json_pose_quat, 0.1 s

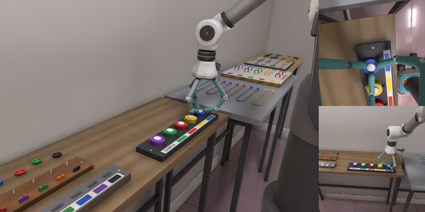R 381 -476 10, 0 0 -100, -80 61 0, 23, tips 0 -18 168, 16 9 167, -16 8 167. Base. Camera 21 338 374, 51 -78 -35, -82 -56 6
{"arm": {"position": [0.381, -0.476, 0.010], "rotation": [0.001, 0.444, -0.896, -0.001], "gripper": 0.023, "thumb": [0.000, -0.018, 0.168], "index": [0.016, 0.009, 0.167], "middle": [-0.016, 0.008, 0.167]}, "base": [0.000, 0.000, 0.000]}

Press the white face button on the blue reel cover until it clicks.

{"arm": {"position": [0.380, -0.476, 0.014], "middle": [-0.016, 0.009, 0.167]}}
